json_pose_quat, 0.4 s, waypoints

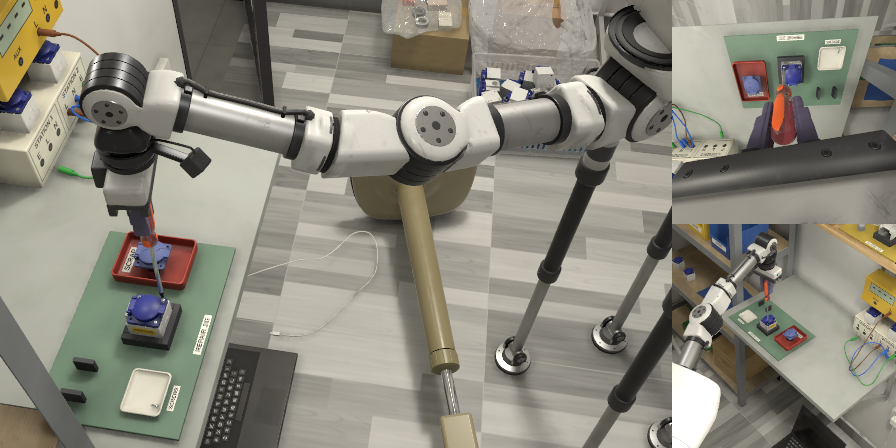R 940 -15 263, 5 -2 -100, 27 96 -1, 22. Base. Camera 883 662 1066, -18 -59 -79, -96 29 0
{"arm": {"position": [0.940, -0.015, 0.263], "rotation": [0.027, 0.134, 0.991, -0.007], "gripper": 0.022}, "base": [0.000, 0.000, 0.000]}

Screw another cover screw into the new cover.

{"arm": {"position": [0.940, -0.013, 0.262], "rotation": [0.023, -0.313, 0.949, -0.020], "gripper": 0.000}}
